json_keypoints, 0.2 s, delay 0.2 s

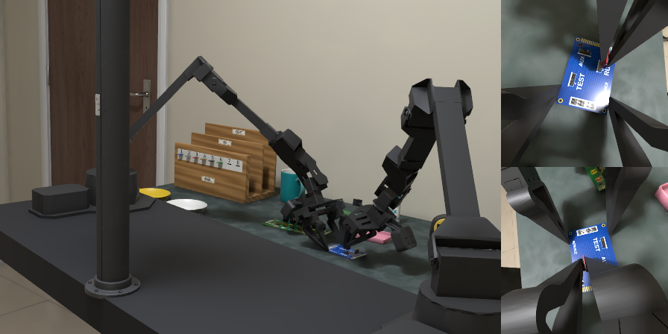R 408 -1 789, -3 56 -83, 100 5 0, 5. L 418 54 772, 1 -50 -86, -100 -2 0, 59. Camera -690 -840 1230, 67 72 -19, 74 -67 4
{"right": {"points": [410.7, -68.6, 887.6, 395.4, -1.7, 788.5, 419.9, -0.5, 788.5]}, "left": {"points": [416.1, 114.1, 875.4, 378.1, 52.5, 771.8, 457.1, 54.5, 771.8]}}

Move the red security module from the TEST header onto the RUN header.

{"right": {"points": [410.1, -68.4, 884.0, 396.4, -1.4, 784.8, 416.4, -0.4, 784.8]}, "left": {"points": [415.9, 114.4, 875.5, 383.2, 52.9, 771.9, 451.8, 54.6, 771.9]}}
